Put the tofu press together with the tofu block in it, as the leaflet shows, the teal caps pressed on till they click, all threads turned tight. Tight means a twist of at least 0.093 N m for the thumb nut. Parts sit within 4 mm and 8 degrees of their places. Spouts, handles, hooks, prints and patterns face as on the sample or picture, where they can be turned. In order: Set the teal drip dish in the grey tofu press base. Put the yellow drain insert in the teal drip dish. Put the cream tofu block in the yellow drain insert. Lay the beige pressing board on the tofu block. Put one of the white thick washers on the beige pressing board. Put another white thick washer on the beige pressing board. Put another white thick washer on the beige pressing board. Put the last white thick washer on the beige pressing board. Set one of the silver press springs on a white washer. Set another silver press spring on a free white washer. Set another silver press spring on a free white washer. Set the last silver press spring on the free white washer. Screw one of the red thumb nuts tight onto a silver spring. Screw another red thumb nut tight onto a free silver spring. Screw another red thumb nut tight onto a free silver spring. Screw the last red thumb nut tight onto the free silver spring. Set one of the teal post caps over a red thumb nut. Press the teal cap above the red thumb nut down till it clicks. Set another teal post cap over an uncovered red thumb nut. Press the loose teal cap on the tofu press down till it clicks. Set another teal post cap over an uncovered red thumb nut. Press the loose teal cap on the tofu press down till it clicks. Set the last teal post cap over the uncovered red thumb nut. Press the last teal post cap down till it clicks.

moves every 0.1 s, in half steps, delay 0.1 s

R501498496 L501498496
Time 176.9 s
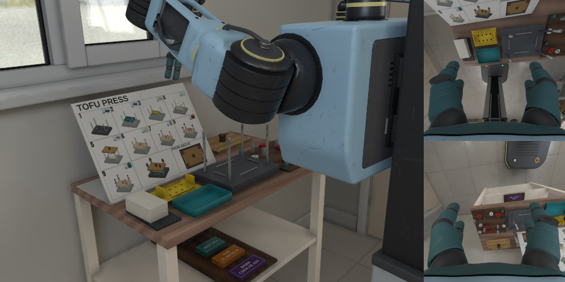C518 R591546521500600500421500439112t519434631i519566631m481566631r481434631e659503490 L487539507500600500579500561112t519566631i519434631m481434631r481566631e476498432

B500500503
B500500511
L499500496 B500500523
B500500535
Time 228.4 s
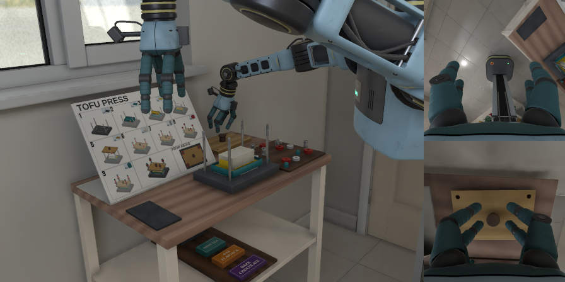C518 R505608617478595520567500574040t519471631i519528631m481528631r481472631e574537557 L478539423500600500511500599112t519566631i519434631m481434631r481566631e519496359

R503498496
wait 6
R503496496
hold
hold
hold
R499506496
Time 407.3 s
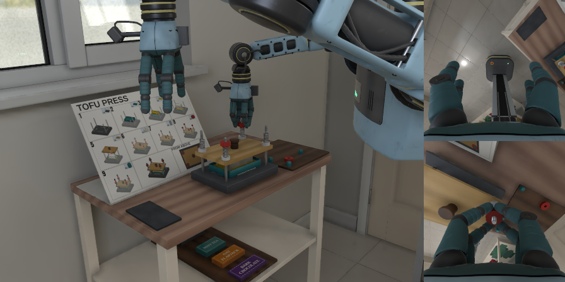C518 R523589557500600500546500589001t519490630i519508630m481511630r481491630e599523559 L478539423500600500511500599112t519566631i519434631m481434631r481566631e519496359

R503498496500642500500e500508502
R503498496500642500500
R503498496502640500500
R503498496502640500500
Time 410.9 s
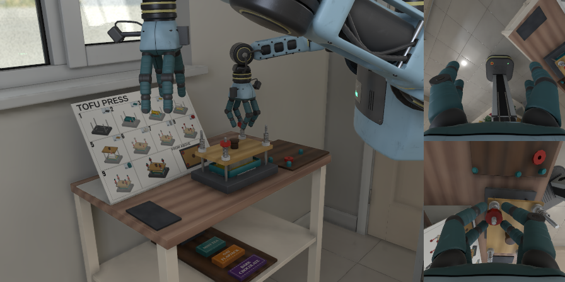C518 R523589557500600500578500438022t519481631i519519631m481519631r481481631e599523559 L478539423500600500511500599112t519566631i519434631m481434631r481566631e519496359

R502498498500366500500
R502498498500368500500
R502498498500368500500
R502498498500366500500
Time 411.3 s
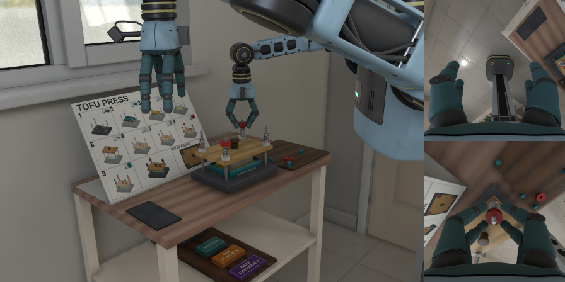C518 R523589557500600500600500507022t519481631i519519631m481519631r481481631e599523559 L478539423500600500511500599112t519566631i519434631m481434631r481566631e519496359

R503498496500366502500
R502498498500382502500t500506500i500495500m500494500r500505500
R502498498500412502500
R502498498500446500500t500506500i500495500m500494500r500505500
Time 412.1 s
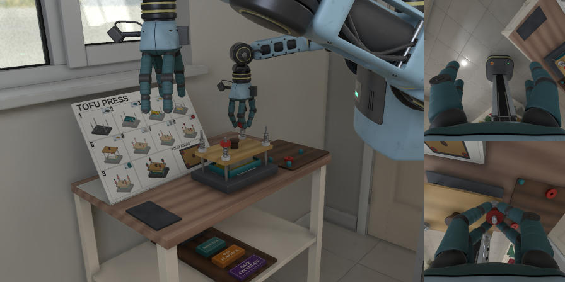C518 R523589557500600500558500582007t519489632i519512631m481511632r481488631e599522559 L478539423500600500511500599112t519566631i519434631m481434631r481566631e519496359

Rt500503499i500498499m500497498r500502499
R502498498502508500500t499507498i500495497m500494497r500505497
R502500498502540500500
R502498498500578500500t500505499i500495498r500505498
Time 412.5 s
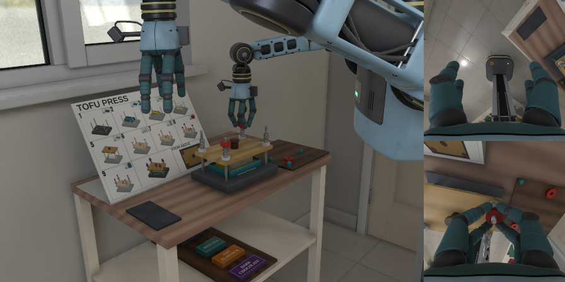C518 R523589557500600500559500580005t519490631i519511631m481509631r481489631e599522559 L478539423500600500511500599112t519566631i519434631m481434631r481566631e519496359

R502498498500608500500
R502498498500616500500
R502498498500588500500i500497499
Ri500497499m500494498
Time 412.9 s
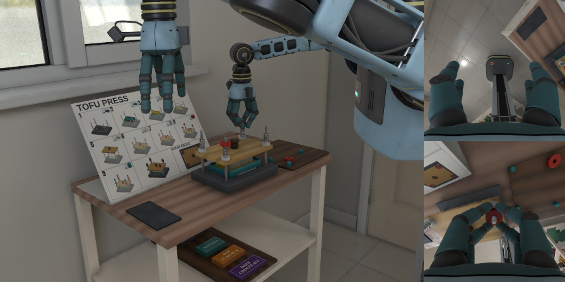C518 R523589557500600500593500537002t519490632i519509630m481509631r481492630e599522559 L478539423500600500511500599112t519566631i519434631m481434631r481566631e519496359

hold
hold
hold
hold
R502496498500518500500
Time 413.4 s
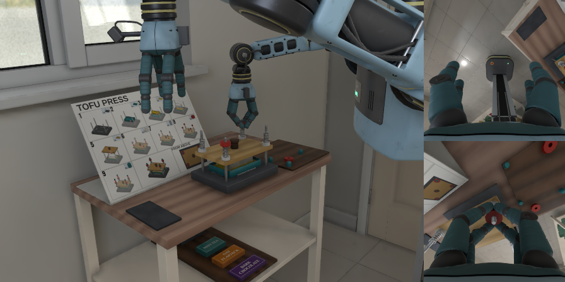C518 R523589557500600500597500524000t519491631i519507630m481508631r481493630e599522559 L478539423500600500511500599112t519566631i519434631m481434631r481566631e519496359

R502496498500532500500
R502496498500530500500
hold
hold
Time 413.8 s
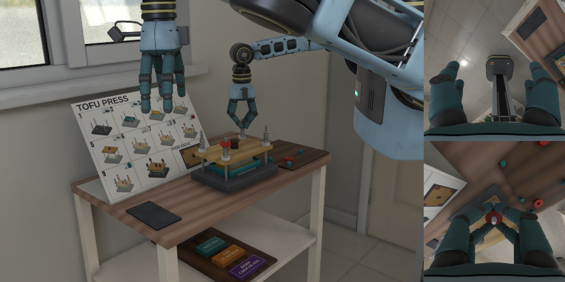C518 R523589557500600500599500511000t519491631i519507630m481508631r481493630e599522559 L478539423500600500511500599112t519566631i519434631m481434631r481566631e519496359

hold
hold
R502498498502530500500
R502498498502552500500
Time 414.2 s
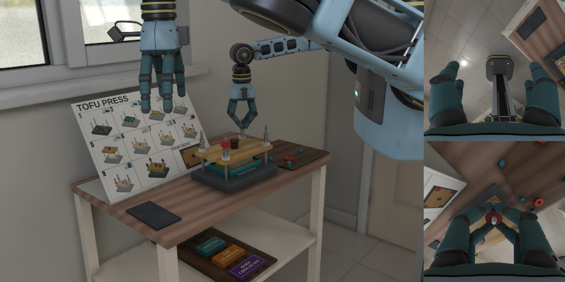C518 R523589557500600500600500509000t519491631i519507630m481508631r481493630e599522559 L478539423500600500511500599112t519566631i519434631m481434631r481566631e519496359

R502498498500552500500
R502496498i500499500m500494498r500501500
hold
hold
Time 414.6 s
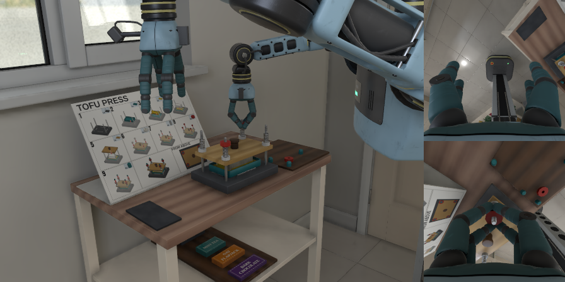C518 R523589557500600500599500486000t519491631i519505629m481508631r481496629e599522559 L478539423500600500511500599112t519566631i519434631m481434631r481566631e519496359

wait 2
Rt500502499m500497499
Rt500501500m500500499r500500499
Rt500498500i500502500m500502500r500498500
Rt500496500i500505500m500504500r500495500
Rt500490499i500513501m500511500r500487501
Rt500490500i500517502r500483502
Rt499495500i500520503m500507500r500480503
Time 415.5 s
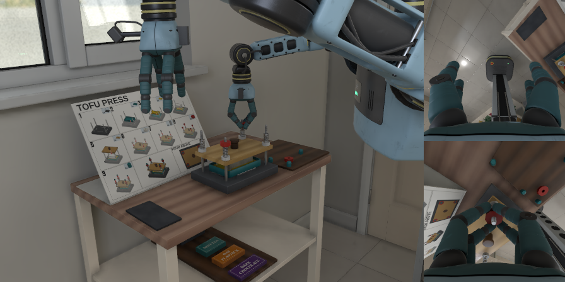C518 R523589557500600500599500485003t519486631i519505628m481513631r481495628e599522559 L478539423500600500511500599112t519566631i519434631m481434631r481566631e519496359

Ri500522504m500502500r500478504
Ri500521504r500477504
Ri500504501r500492502
Ri500495500r500503500
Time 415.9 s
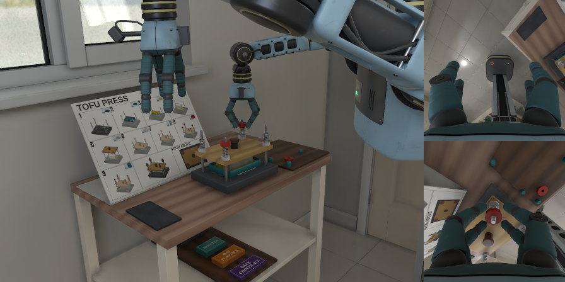C518 R523589557500600500599500485028t518480631i519525631m481520631r481476631e599522559 L478539423500600500511500599112t519566631i519434631m481434631r481566631e519496359

Rr500507500
Rr500506500
Ri500497500r500504500
hold
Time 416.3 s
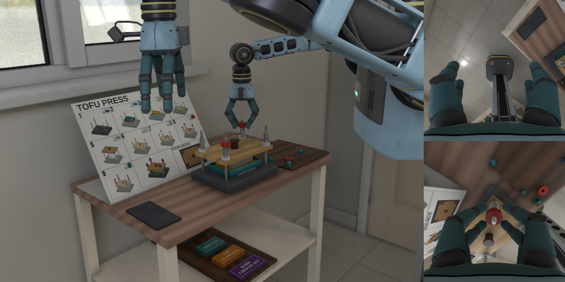C518 R523589557500600500599500484024t518481631i519521631m481519631r481479631e599522559 L478539423500600500511500599112t519566631i519434631m481434631r481566631e519496359

hold
R502490498
R502478498
R504458501502498500500
R507440507500494500500
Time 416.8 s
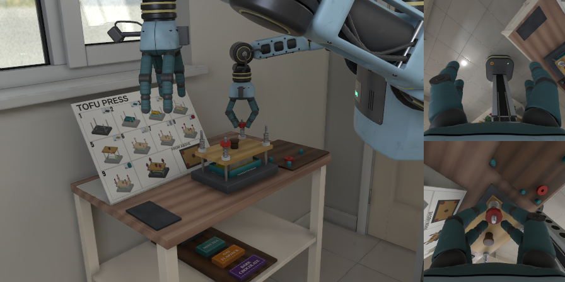C518 R523588557500600500599500484022t518481631i519519631m481519631r481481631e599522559 L478539423500600500511500599112t519566631i519434631m481434631r481566631e519496359

R524436532500484500500
R542444561500476500500
R557476583500470500500
R563510592500468500500e544476488
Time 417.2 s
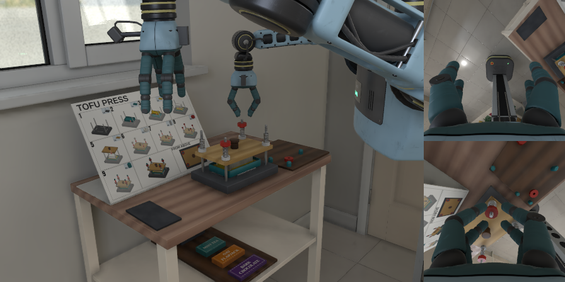C518 R525579561500600500600500491022t518481631i519519631m481519631r481481631e602519559 L478539423500600500511500599112t519566631i519434631m481434631r481566631e519496359

R562544590500466500500
R559566583502466500500
R553584577502466500500
R550592570502466500500
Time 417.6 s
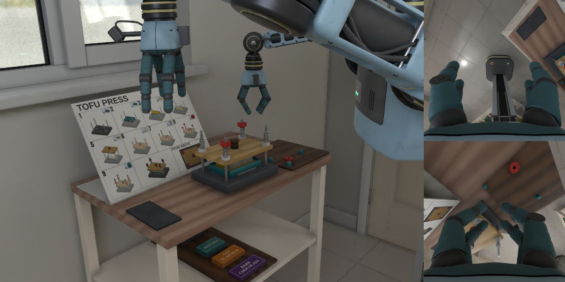C518 R535583576500600499600500510022t518481631i519519631m481519631r481481631e608515557 L478539423500600500511500599112t519566631i519434631m481434631r481566631e519496359

R547596565502466500500
R545596563502466500500
R540588556502470500500
R535576548502474500500
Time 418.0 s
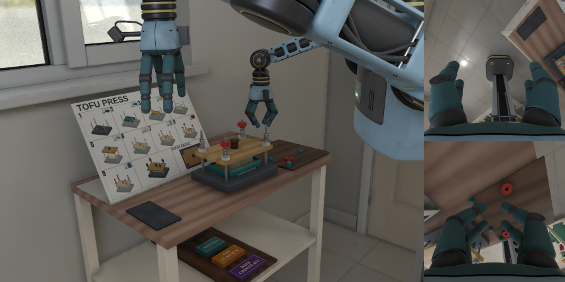C518 R542599587500600499596500528022t518481631i519519631m481519631r481481631e608516557 L478539423500600500511500599112t519566631i519434631m481434631r481566631e519496359

R525554534502480500500
R519536523502486500500
hold
R506508503
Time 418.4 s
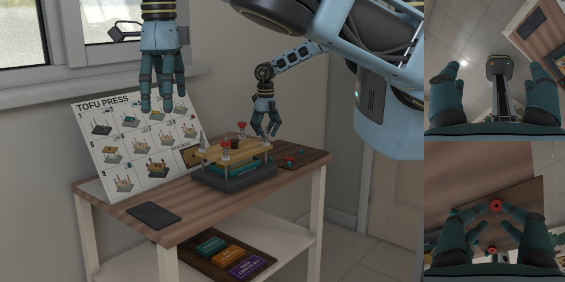C518 R547610594500600499592500540022t518481631i519519631m481519631r481481631e605519558 L478539423500600500511500599112t519566631i519434631m481434631r481566631e519496359

hold
hold
hold
hold
hold
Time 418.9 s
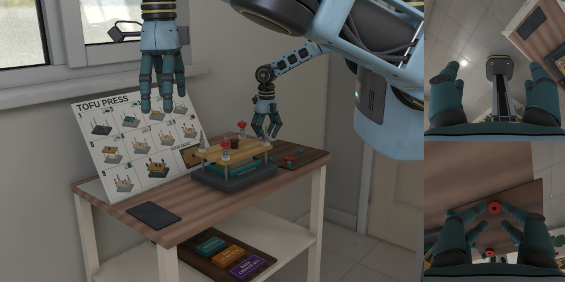C518 R548611595500600500591500541022t518481631i519519631m481519631r481481631e605519558 L478539423500600500511500599112t519566631i519434631m481434631r481566631e519496359

R502504498500504500500
R502514498500506500500
R502530498500508500500
R500542498502506500500
R501542496
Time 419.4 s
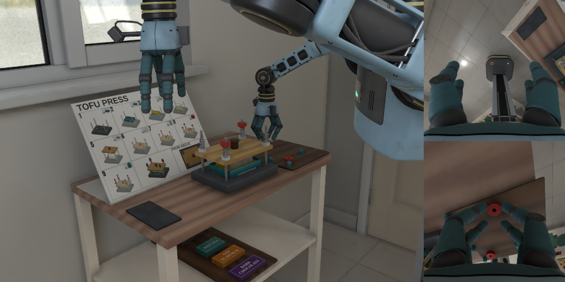C518 R548614595500600499592500539022t518481631i519519631m481519631r481481631e604520559 L478539423500600500511500599112t519566631i519434631m481434631r481566631e519496359

R502534498
R503520496
hold
hold
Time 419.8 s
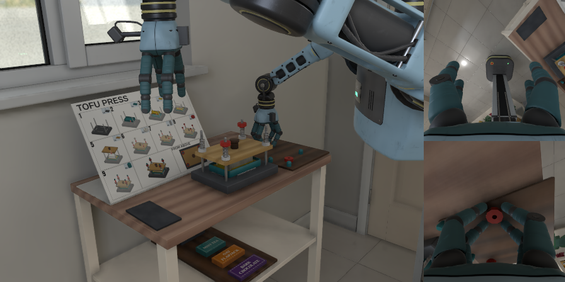C518 R548619595500600500593500538022t518481631i519519631m481519631r481481631e602523559 L478539423500600500511500599112t519566631i519434631m481434631r481566631e519496359

Rt500506500i500495500m500494500r500506500
hold
R500500498t500506500i500494500m500494500r500506500
Rt500506500i500494500m500494500r500506500
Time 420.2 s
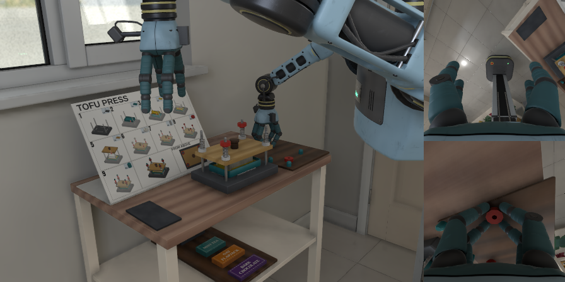C518 R548620595500600500593500538013t518486631i519515631m481515631r481485631e602523559 L478539423500600500511500599112t519566631i519434631m481434631r481566631e519496359

Rt500506500i500494500m500494500r500506500
R502498498t500506500i500494500m500494500r500506500
Rt500502499i500498499m500498499r500502499
Rt500504498i500493497m500493497r500506497
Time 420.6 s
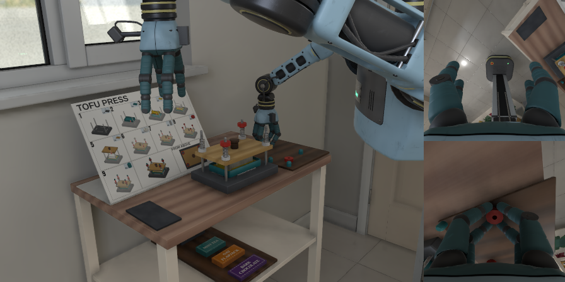C518 R548620595500600500593500538006t518490632i519512632m481511632r481490632e602523559 L478539423500600500511500599112t519566631i519434631m481434631r481566631e519496359

R502498498
R502490498m500494497
R500478498
R501456492500496500500
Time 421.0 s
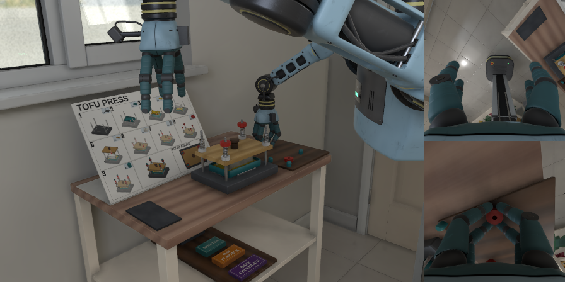C518 R548619595500600500593500538005t518490632i519511631m481510631r481490631e602523559 L478539423500600500511500599112t519566631i519434631m481434631r481566631e519496359

R501438482500490500500
R500424460500476500500
R499418435500466500500e547462485
R501418413498458500500
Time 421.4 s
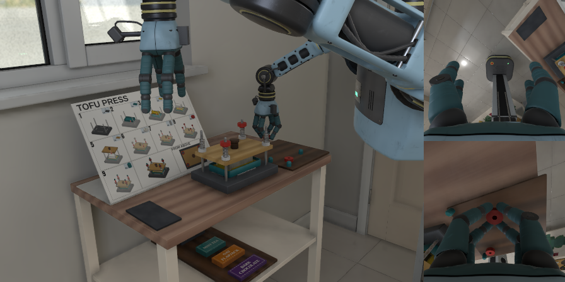C518 R548610591500600501590500544005t518490632i519511631m481510631r481490631e605518558 L478539423500600500511500599112t519566631i519434631m481434631r481566631e519496359

R498420401498454500500
R500424393498454500500
R498428391498452500500
R500430389498452500500
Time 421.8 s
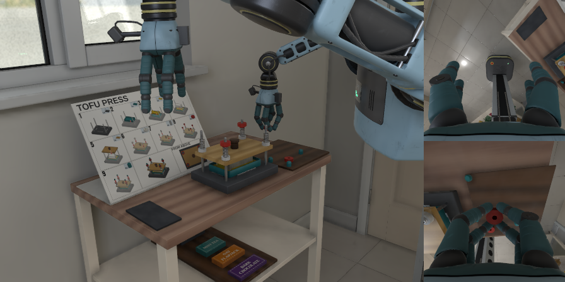C518 R547597576500600501576500565005t518490632i519511631m481510631r481490631e613512555 L478539423500600500511500599112t519566631i519434631m481434631r481566631e519496359

R498430389498452500500
R500430389498452500500e526488486
R500432389498454500500
R498434389498454500500
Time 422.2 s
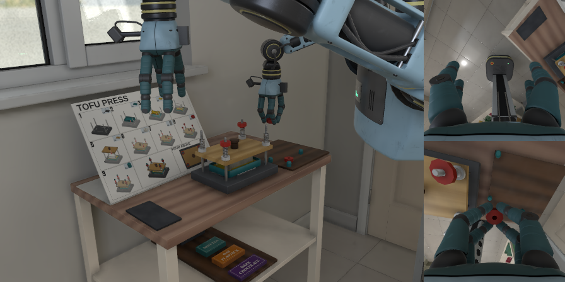C518 R546586558500600501556500583005t518490632i519511631m481510631r481490631e619507551 L478539423500600500511500599112t519566631i519434631m481434631r481566631e519496359

R500438393498456500500
R498450403498460500500
R500464417498466500500
R501484439498476500500
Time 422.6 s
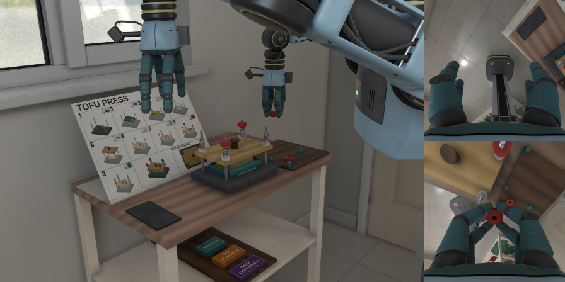C518 R546577542499600501535499594005t518490632i519511631m481510631r481490631e621507550 L478539423500600500511500599112t519566631i519434631m481434631r481566631e519496359

R502498462498484500500
R501506482
R501508492
hold
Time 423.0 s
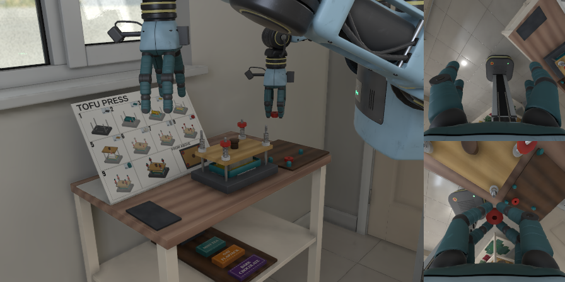C518 R546576536500600500526500596005t518490632i519511631m481510631r481490631e620507551 L478539423500600500511500599112t519566631i519434631m481434631r481566631e519496359

hold
hold
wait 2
R494502499
R486504502
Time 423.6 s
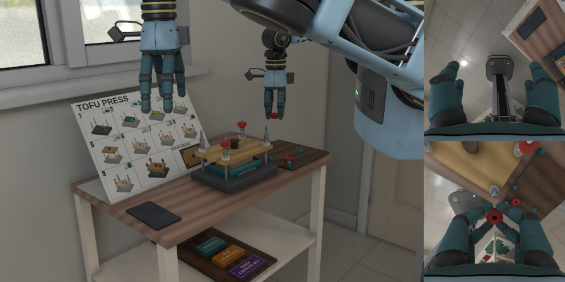C518 R546577536500600500526500596005t518490632i519511631m481510631r481490631e620507551 L478539423500600500511500599112t519566631i519434631m481434631r481566631e519496359

R475508504
R469512506t500504498m500495498r500504498
R473516504
R479518503
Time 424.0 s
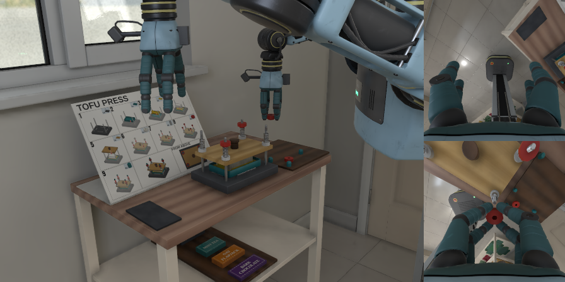C518 R542578537500600500526501596005t518490631i519511631m481510631r481490631e616509553 L478539423500600500511500599112t519566631i519434631m481434631r481566631e519496359

R490516501
R496512499
R500510498
R502512498
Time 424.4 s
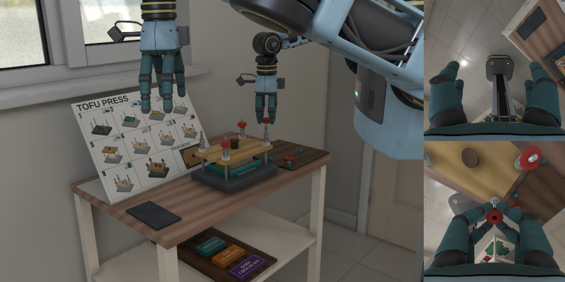C518 R539581537500600500526500596005t519490631i519511631m481510631r481490631e613511555 L478539423500600500511500599112t519566631i519434631m481434631r481566631e519496359

R502516498
R502520498
R502524498
R503526496
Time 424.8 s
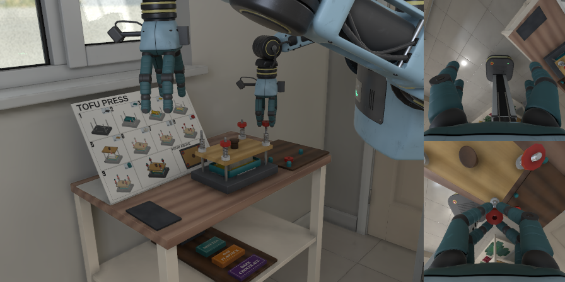C518 R539584537500600500526500596005t519490631i519511631m481510631r481490631e612511555 L478539423500600500511500599112t519566631i519434631m481434631r481566631e519496359

R503524496
R500518498
R500510498
hold
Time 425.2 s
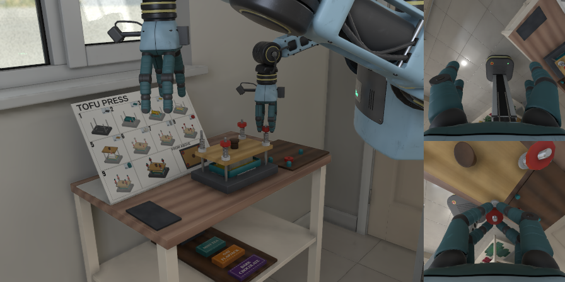C518 R539588537500600500526500596005t519490631i519511631m481510631r481490631e611512556 L478539423500600500511500599112t519566631i519434631m481434631r481566631e519496359

hold
hold
R502500498500542500500
R502500498500586500500
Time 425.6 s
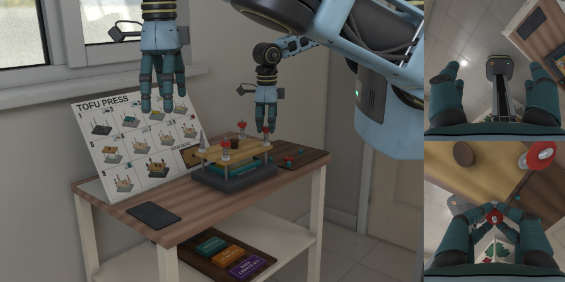C518 R539588537500600500526500596004t519491631i519511631m481510631r481490631e611512556 L478539423500600500511500599112t519566631i519434631m481434631r481566631e519496359

R503500496500620500500e498510502
R501500496500634500500
R501500496500638500500
R502500498500638500500
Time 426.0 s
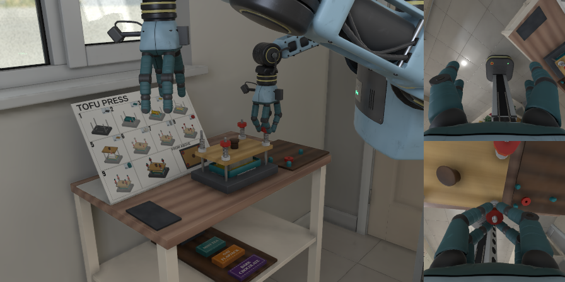C518 R539588537499600500572500569004t519490631i519511631m481510631r481490631e611512556 L478539423500600500511500599112t519566631i519434631m481434631r481566631e519496359

R503500496500640500500
R503500496500640500500
R503500496500640500500
R503500496498640500500
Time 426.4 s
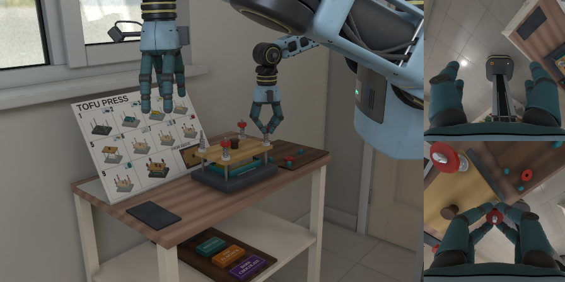C518 R539588538499600500600501500004t519490631i519511631m481510631r481490631e611512556 L478539423500600500511500599112t519566631i519434631m481434631r481566631e519496359

R503500496498640500500
R503500496498640500500m501496499r501504499
R503500496500638500500e498508502
R503500496500638500500
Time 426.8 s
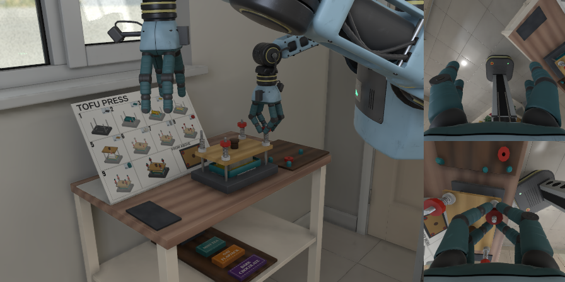C518 R539588538500600500572500430004t519490631i519510631m481510631r481490631e611511556 L478539423500600500511500599112t519566631i519434631m481434631r481566631e519496359

R503502496500638500500
R503502496500640500500
R503502496500640500500
R503500496498640500500
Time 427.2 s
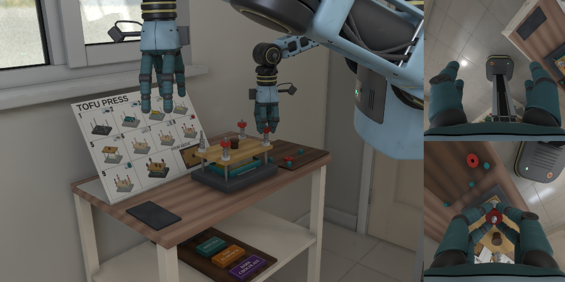C518 R539588538499600500503500400004t519490631i519510631m481510631r481490631e611512556 L478539423500600500511500599112t519566631i519434631m481434631r481566631e519496359

R503500496498640500500
R503500496498632500500t500503499i500496498m501498499r501504499
R503500496500596500500t500501500i500499500m500499500r500501500
R503502496500556500500t500499500i500501500m500501500r500499500
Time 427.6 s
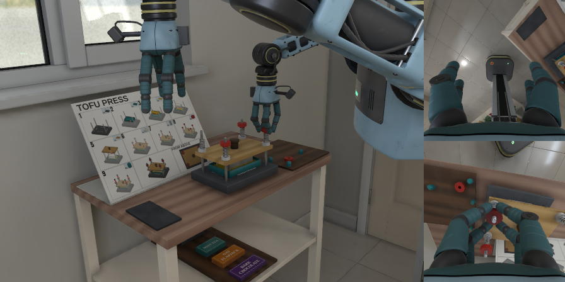C518 R539588538500600500433500426004t519490631i519510631m481510631r481490631e611511556 L478539423500600500511500599112t519566631i519434631m481434631r481566631e519496359

Rt500497500i500503500m500503500r500497500
Rt500495500i500505500m500505500r500495500
R503500496t500492500i500509500m500509500r500491500
Rt500494500i500506500m500508500r500491500
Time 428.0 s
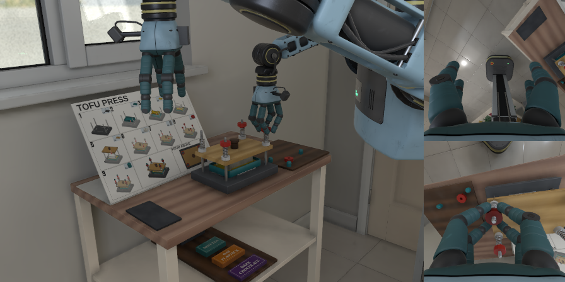C518 R539589537500600500417500444010t519487631i519513631m481512631r481487631e610511556 L478539423500600500511500599112t519566631i519434631m481434631r481566631e519496359

Rt500497500m500504500r500496500
R502498498500492500500
R502498498500454500500r500501500
R500498498500412500500e500508502
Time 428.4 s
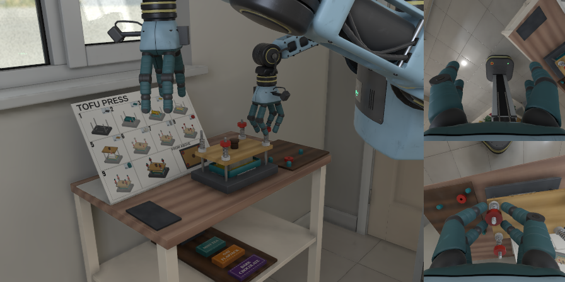C518 R539589537500600500418500443021t519481631i519519631m481519631r481480631e611511556 L478539423500600500511500599112t519566631i519434631m481434631r481566631e519496359

R500498498500378500500
R500498498500362500500
R502500498500356500500
R502500498500354500500
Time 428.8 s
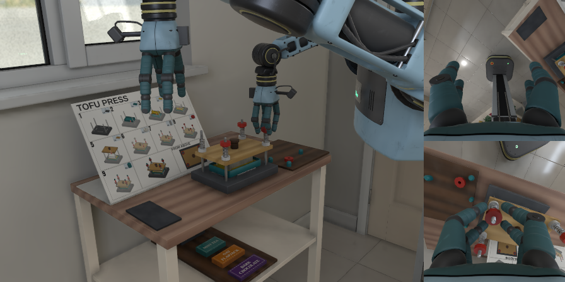C518 R539588537500600500461500408021t519481631i519519631m481519631r481481631e611512556 L478539423500600500511500599112t519566631i519434631m481434631r481566631e519496359

R502498498500354500500
R502498498502354502500e500504500
R502498498502354502500
R502498498500354502500
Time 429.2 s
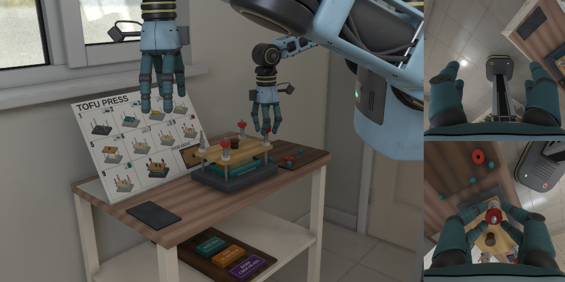C518 R539589537500600500540500408021t519481631i519519631m481519631r481481631e610511556 L478539423500600500511500599112t519566631i519434631m481434631r481566631e519496359

R502498498500354500500
R502498498500354500500
R503498496502354500500
R503498496502354500500e500508502
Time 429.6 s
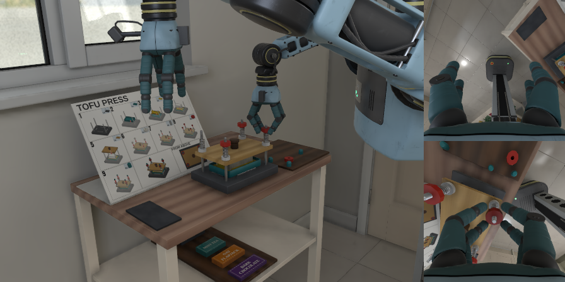C518 R539589537500600500594500466021t519481631i519519631m481519631r481481631e611511556 L478539423500600500511500599112t519566631i519434631m481434631r481566631e519496359

R502498498500354500500
R500500498500354500500
R502500498500354500500
R502500498500354500500
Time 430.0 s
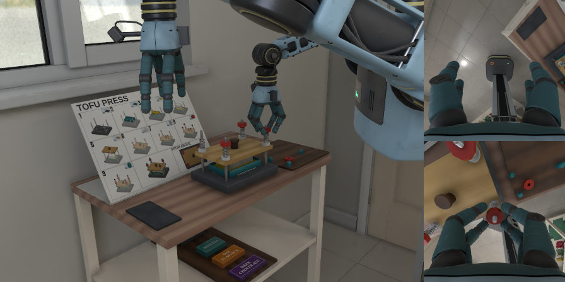C518 R539588537500600500589500545021t519481631i519519631m481519631r481481631e611512556 L478539423500600500511500599112t519566631i519434631m481434631r481566631e519496359

R502498498500354500500
R502498498500354502500
R502498498500354502500e502506500
R502498498500354500500
